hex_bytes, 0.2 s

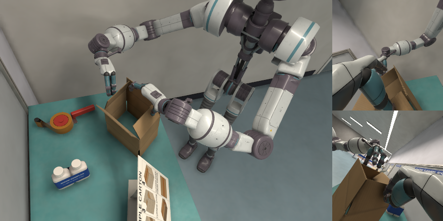R -166 892 773, 15 81 -56, 24 -58 -78, 0, tips 21 49 153, 30 63 154, 6 63 154. L -10 859 710, -35 87 34, 64 49 -60, 119, tips 20 18 150, 30 -130 154, 6 -130 155. Base. Camera 1137, 9 79 61, 99 -11 0

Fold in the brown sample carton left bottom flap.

84583389D8087FF800FFF7F47F87FC8008008008008008007F87C391A63480E8090BE80B7EA804800800800800800800800800800
